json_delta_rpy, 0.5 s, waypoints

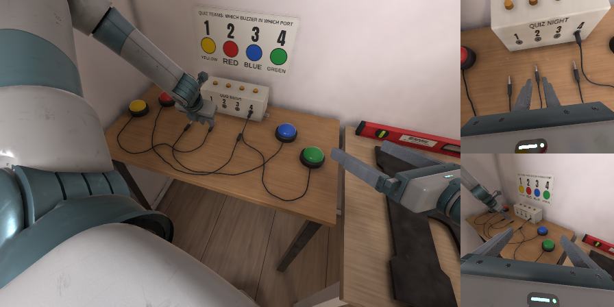R 537 26 281, 49 78 -39, 81 -57 -12, 128. L 552 533 64, 45 17 -88, 35 -94 0, 28. Base. Camera 113 51 641, 49 41 -77, 64 -77 0

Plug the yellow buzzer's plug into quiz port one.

{"right": {"position": {"x": 0.7, "y": 0.2, "z": -0.3}, "rotation": {"roll": -0.1, "pitch": 0.1, "yaw": 0.0}}, "left": {"position": {"x": 23.7, "y": 9.2, "z": -45.8}, "rotation": {"roll": -0.1, "pitch": 0.1, "yaw": 0.5}}, "base": {"forward": -0.1, "left": 0.0, "turn_left": 0.0}}
